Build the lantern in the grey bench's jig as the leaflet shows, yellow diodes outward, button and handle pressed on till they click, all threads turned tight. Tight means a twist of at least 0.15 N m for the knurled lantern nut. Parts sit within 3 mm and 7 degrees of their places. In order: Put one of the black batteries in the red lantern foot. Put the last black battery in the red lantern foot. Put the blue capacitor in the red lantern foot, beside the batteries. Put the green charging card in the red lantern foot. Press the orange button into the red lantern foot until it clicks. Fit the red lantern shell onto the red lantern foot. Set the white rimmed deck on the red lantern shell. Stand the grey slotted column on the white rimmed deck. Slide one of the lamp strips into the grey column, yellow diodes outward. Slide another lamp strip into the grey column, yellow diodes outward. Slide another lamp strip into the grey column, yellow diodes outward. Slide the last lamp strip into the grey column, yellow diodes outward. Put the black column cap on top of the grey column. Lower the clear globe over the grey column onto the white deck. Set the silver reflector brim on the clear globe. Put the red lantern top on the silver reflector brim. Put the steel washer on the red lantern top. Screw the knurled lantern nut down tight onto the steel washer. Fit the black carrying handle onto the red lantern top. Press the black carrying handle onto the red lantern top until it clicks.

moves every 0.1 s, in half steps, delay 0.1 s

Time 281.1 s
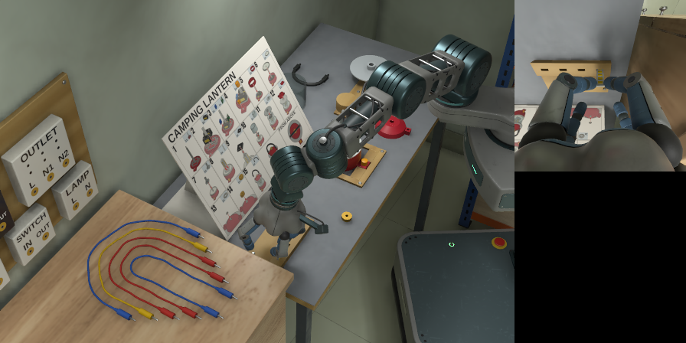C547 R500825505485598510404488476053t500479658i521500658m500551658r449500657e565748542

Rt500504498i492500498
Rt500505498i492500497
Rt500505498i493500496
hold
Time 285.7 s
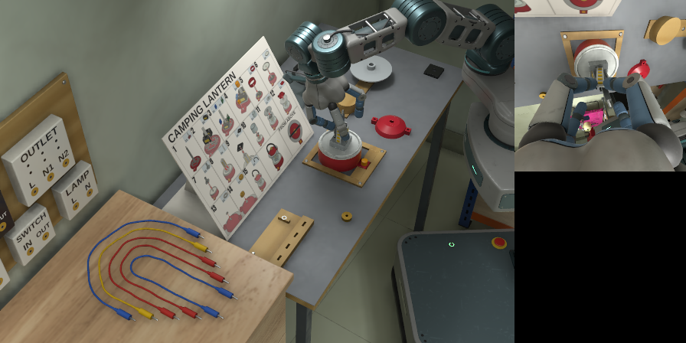C547 R541809584534594504592466521052t500480658i520500658m500551658r449500657e581739591

R500504498
R498506498
R500504500
R502502502496500503500
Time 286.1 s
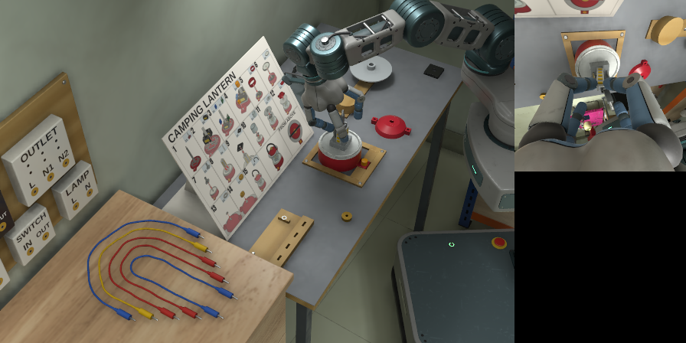C547 R541810584534594504592466521052t500480658i520500658m500551658r449500657e581740590

R505500507490500510500
R510500512483500516500
R513500514479500518500e555542530
R512502512481500516500e550546525
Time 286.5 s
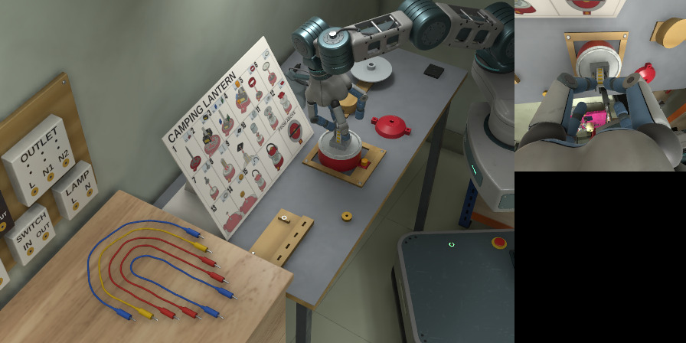C547 R542810585526596496594475524052t500480658i520500658m500551658r449500657e585744593

R507502507488500510500
R503500504
hold
R500500500
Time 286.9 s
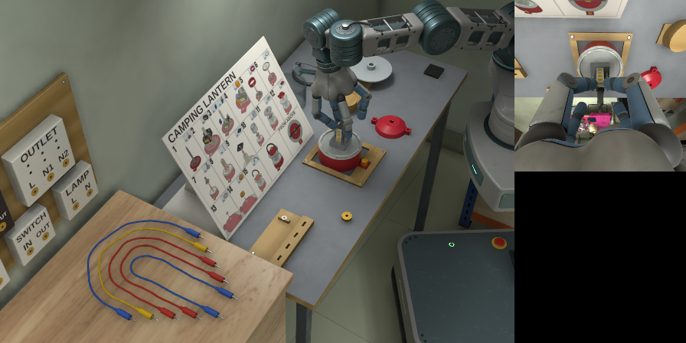C547 R543810586520597489595483525052t500480658i520500658m500551658r449500657e592750597

hold
hold
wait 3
R500506500
R500512500
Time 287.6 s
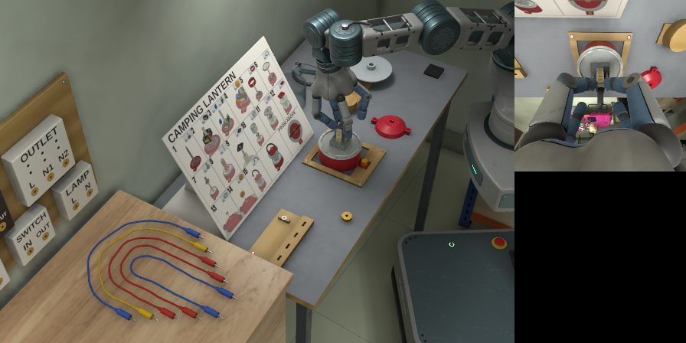C547 R543810586520597489595483525052t500480658i520500658m500551658r449500657e592750597

R500512500
R500510500e509514502
R500508500
R502506500
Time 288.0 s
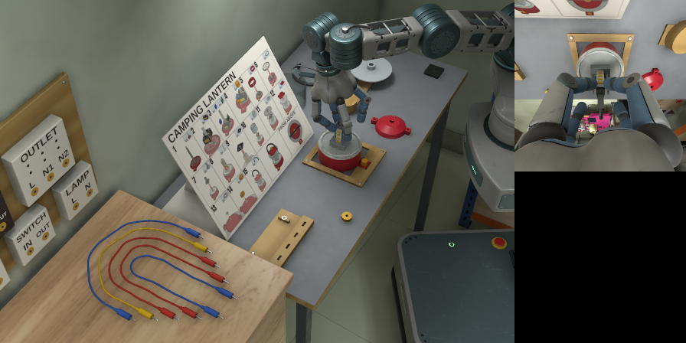C547 R543813586520597489595483525052t500480657i520500658m500551658r449500657e593752597

R500504500
hold
hold
R500502500
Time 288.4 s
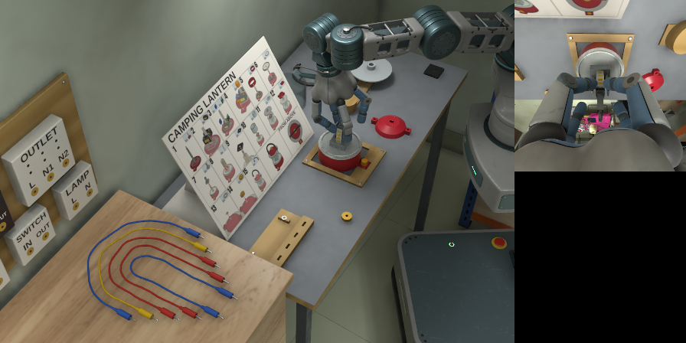C547 R543813586520597489595483525052t500480657i520500658m500551658r449500657e593753597

hold
hold
hold
hold
hold
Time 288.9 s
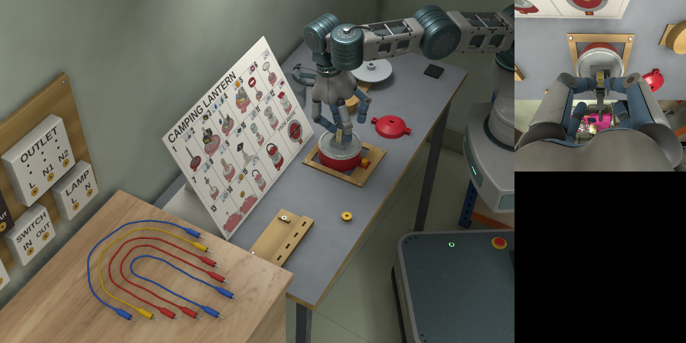C547 R543813586520597489595483525052t500480657i520500658m500551658r449500657e593753597

hold
Rt500486500i508500500
Rt500489498i507500499
Rt500490497i507500499
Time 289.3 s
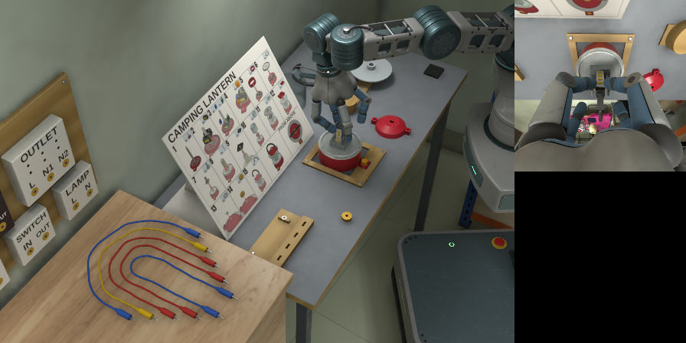C547 R543814586520597489595483525057t500475657i522500657m500551658r449500657e593753597

Rt500496499i506500500
Rt500500502i503500501
Rt500502502i501500501
hold
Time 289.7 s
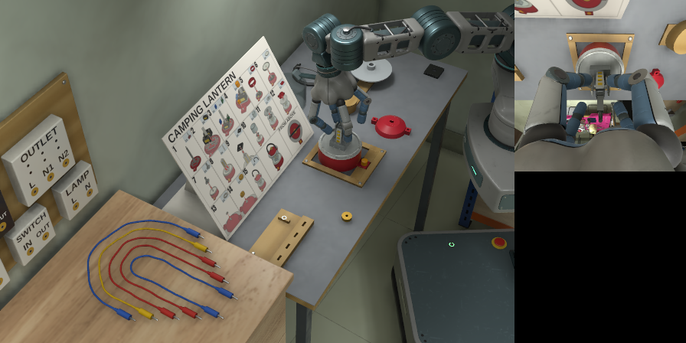C547 R543814586520597489595483525064t500469657i529500657m500551658r449500657e593754597

Rt500502500
hold
hold
R500484500
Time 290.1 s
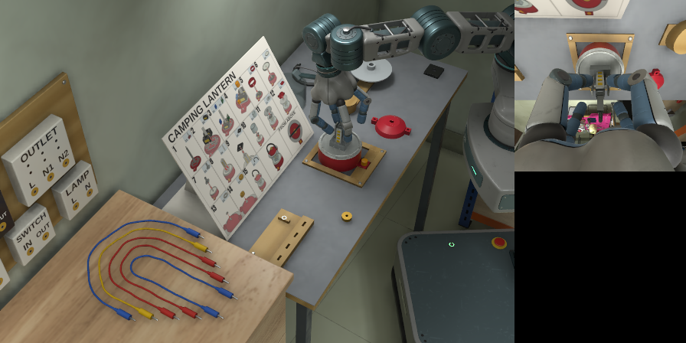C547 R543814586520597489595483525061t500471657i528500658m500551658r449500657e593754597

R500466500
R500450500
R500442500
R500450500
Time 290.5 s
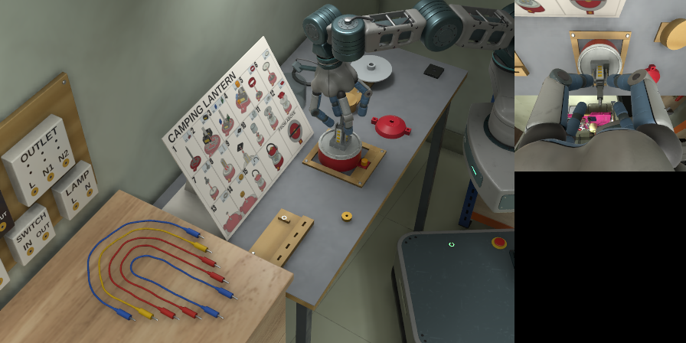C547 R543806586520597489595483525061t500471657i528500658m500551658r449500657e593748597

R500464500
R500482500
hold
hold
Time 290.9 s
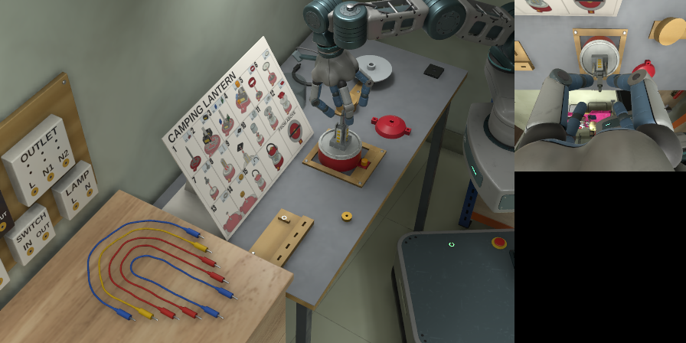C547 R543800586520597489595483525061t500471657i528500658m500551658r449500657e594740598

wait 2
R500496508500496500500
R500488520500490502500
R499478537500484502500
R499470551501478504500
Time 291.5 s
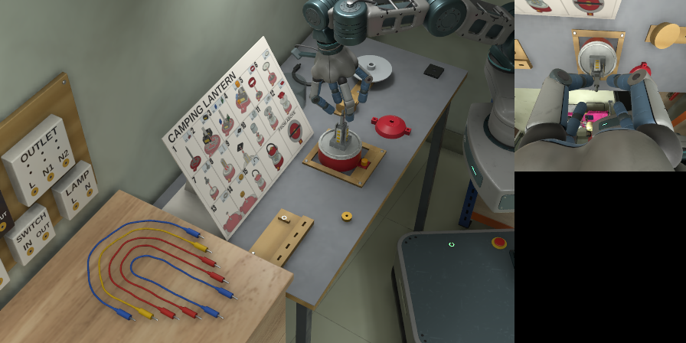C547 R543798589520598490594484530061t500471657i528500658m500551658r449500657e594739599

R502462563501472504500
R508456576501466504500
R514452585501460504500
R521452590501456506500
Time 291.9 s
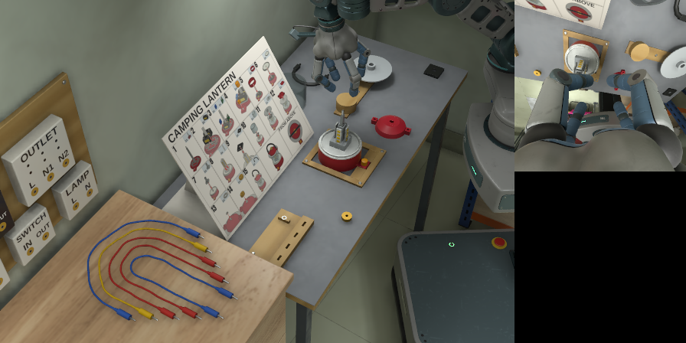C547 R544790603519598495586486550061t500471657i528500658m500551658r449500657e598730606

R532452592501452506500
R543456589499450506500
R552462584499448504500
R561468576499446504500
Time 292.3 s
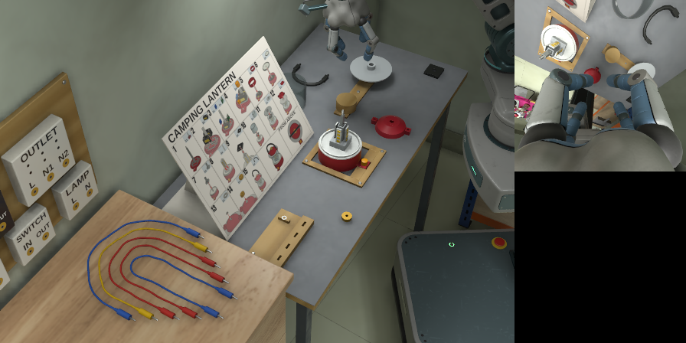C547 R551780622515599500564490577061t500471657i528500658m500551658r449500657e609716615

R567476563497446505500
R573484551497446507500e590464512
R577494540497448507500e593468505
R572502525495450505500e589478495
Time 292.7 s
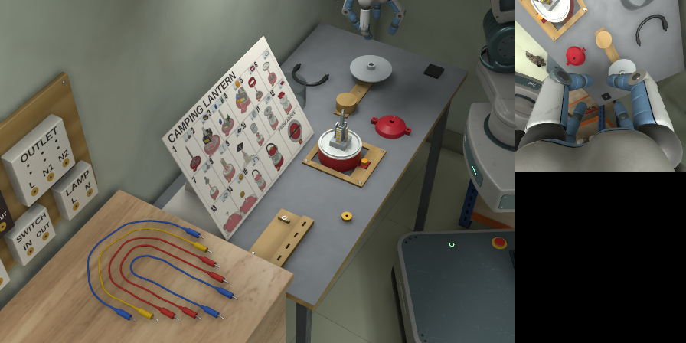C547 R566775635510599503529494595061t500471657i528500658m500551658r449500657e626707619

R570510513495454505500e579490489
R564514506495458505500e574498482
R557516497495462505500e565504480
R548516493497466505500e555506479
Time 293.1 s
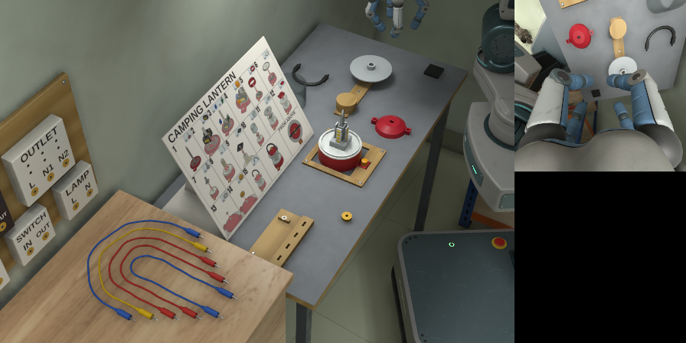C547 R580778638504600502496498600061t500471657i528500658m500551658r449500657e644704617

R539516491497474505500e545508479
R531514490496480503500e534506483
R521512492498486502500e522506488
R511506496498492500500
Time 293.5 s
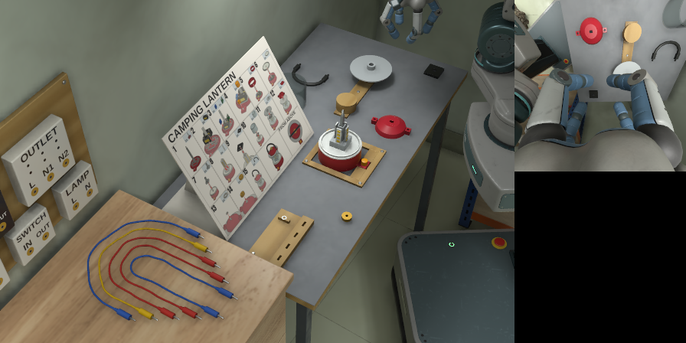C547 R587781636500600500478500597061t500471657i528500658m500551658r449500657e654705613

hold
hold
R500502502t500498501i503500500m500496500r504500500
R508512509500496500500t500490501i510500500m500487500r513500500
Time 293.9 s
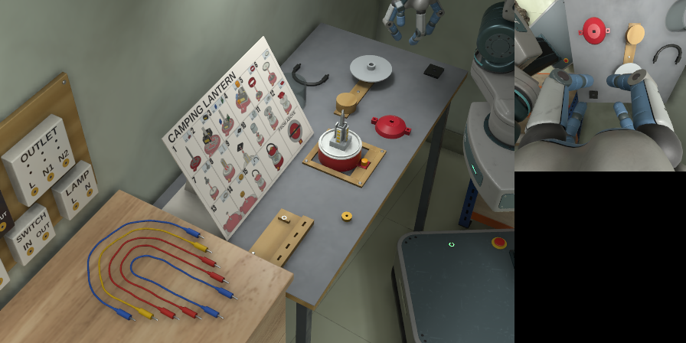C547 R588782635500600500475500597061t500471657i528500658m500551658r449500657e656706612

R518526519500492500500t500491500
R531546535500482500500
R539562546500474500500
R549572554500466500500t500499500m500499500
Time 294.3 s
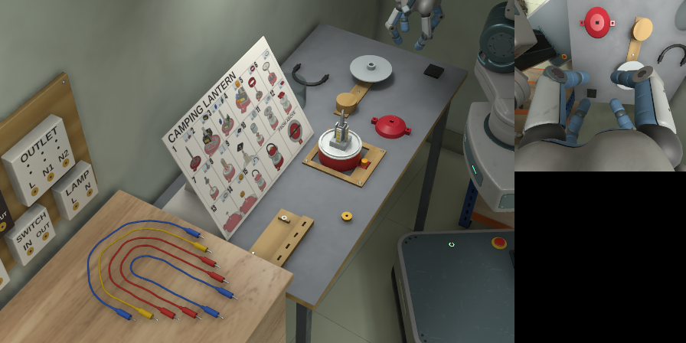C547 R593789641500600499466501594058t500462657i538500658m500539658r461500657e656705612

R552578557502460502500
R554580559502456502500
R554580559502454500500
R554578561502456500500e483500548
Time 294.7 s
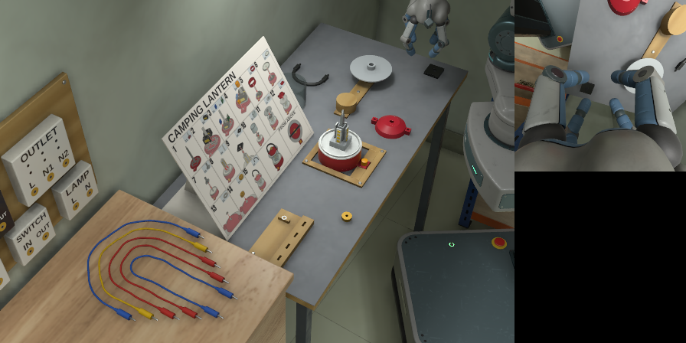C547 R603805653500600499441501580058t500462657i538500658m500538658r462500657e654704615

R554578559502458500500e484506556
R551572553502464502500
R541564547502472502500
R531546535502482500500
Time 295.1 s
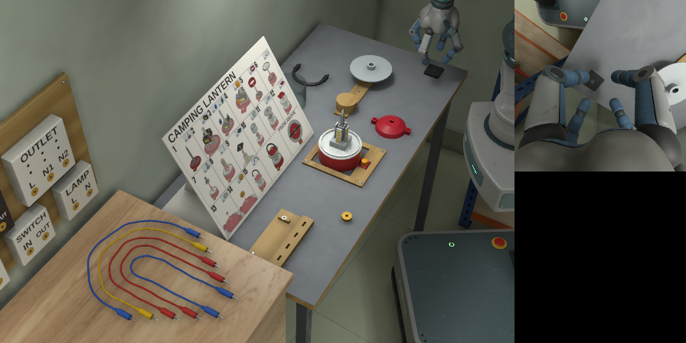C547 R614821664500600499420500560058t500462657i538500658m500538658r462500657e650705626

R521528523502490500500
R508512511
hold
hold
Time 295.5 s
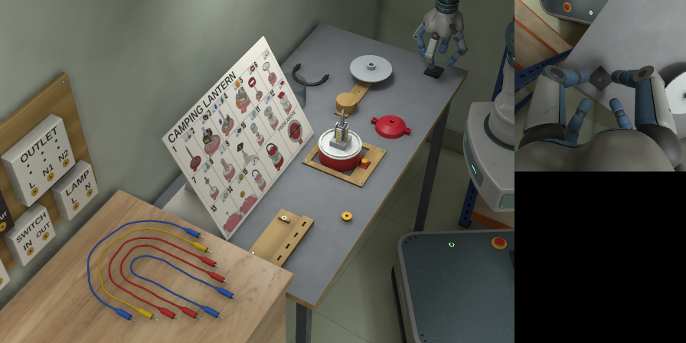C547 R618827668500600500417500555058t500462657i538500658m500538658r462500657e648707632

hold
hold
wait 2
R500514500
R498530498
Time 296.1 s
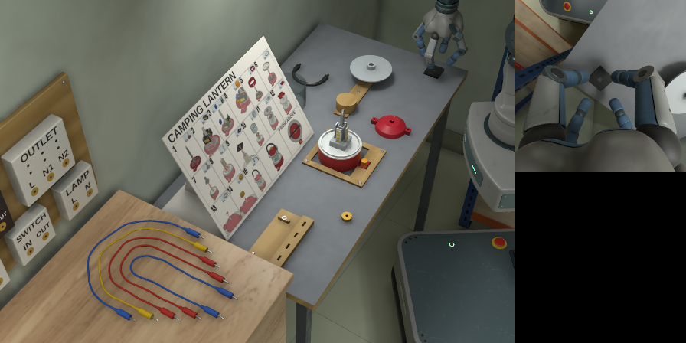C547 R618827668500600500417500555058t500462657i538500658m500538658r462500657e648707632

R498542498
R500544498500498498500
R500534500
R500522500
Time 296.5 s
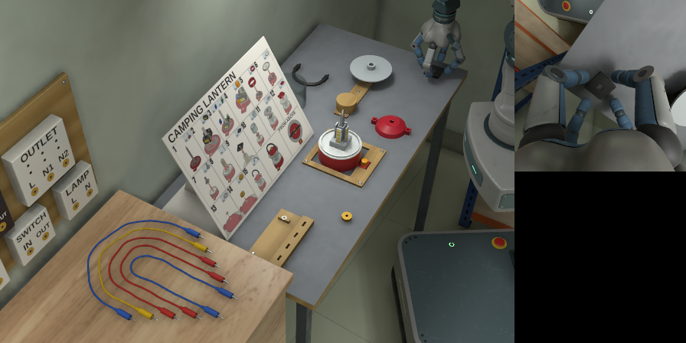C547 R618835668501600500416501555058t500462657i538500658m500538658r462500657e643709637

R500512500
hold
hold
Rt500506500i494500500m500494500r506500500
Rt500501500i498500500m500498500r502500500
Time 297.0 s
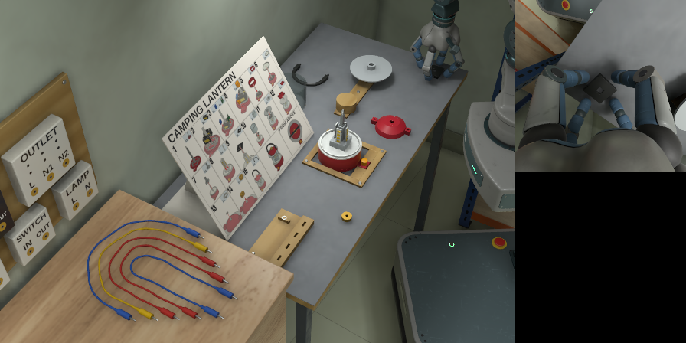C547 R617837668501600500416501554058t500462657i538500658m500538658r462500657e641710639

Rt500505499i491500498m500491498r508500498
Rt500509497i484500495m500485495r514500495
Rt500513496i480500493m500481493r519500493
Ri484500494m500485494
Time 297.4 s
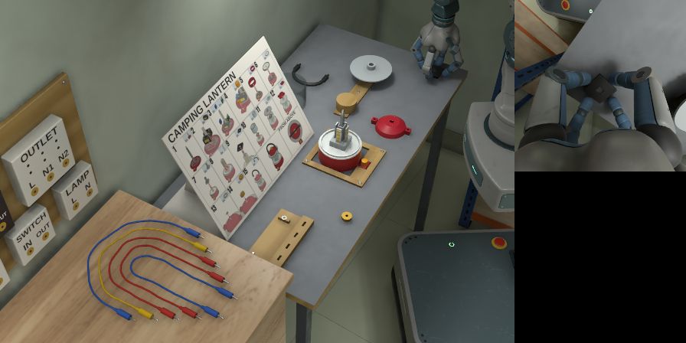C547 R617837668501600500416501554044t500467656i531500656m500530656r469500656e641711639

Rt500508497m500487495r514500495
Rt500504499i492500497m500494498r507500498
Rt500500501i498500499m500501501r501500500
Rt500500501i499500500m500502502r499500501
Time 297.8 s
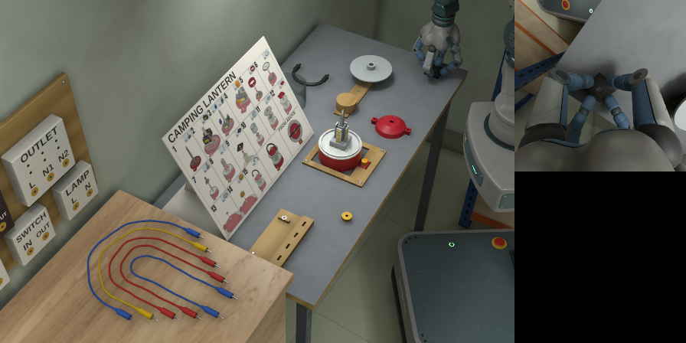C547 R617837668501600500416501554030t500473655i525500654m500522653r476500654e641710639

Rt500501500i498500500m500501501r500500501
Rt500501500i499500501m500502502r499500502
R500498500
R500482498i498500500m500501501
R490460488t500502500i496500499m500499500r502500500
R472440469t500503500i495500499m500496499r504500499e529480450
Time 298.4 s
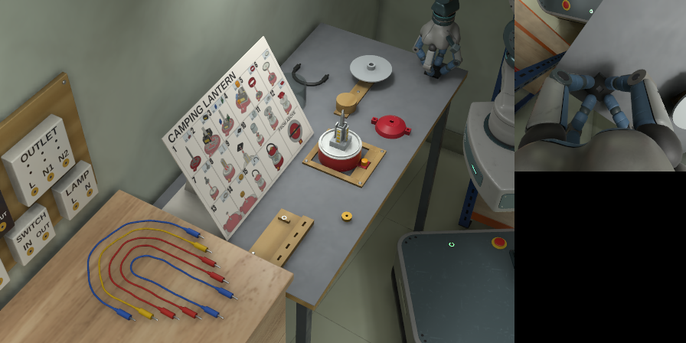C547 R617835668501600500416501554030t500474655i523500655m500523655r476500655e642710637

R451434446t500504499i495500499m500495499r506500498e528480442
R438440430t500498501i504500502m500503502r498500501e521486447
R430448420500498500500t500502500i498500500m500498500r504500500e510490457
R430456420t500497502i508500503m500507503r493500503
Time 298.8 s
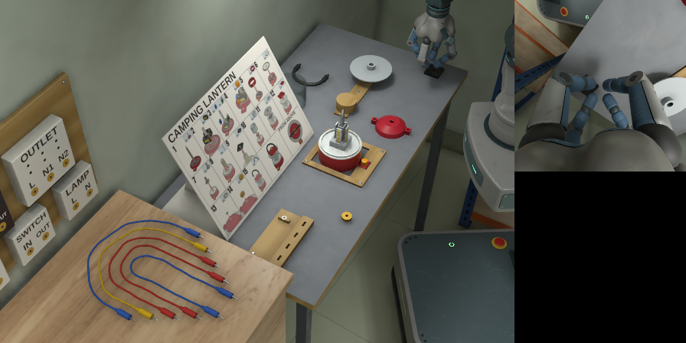C547 R609823658501600501416500555024t500476655i519500654m500520654r480500654e647706626

R456474449
hold
R498500500
Ri501500501
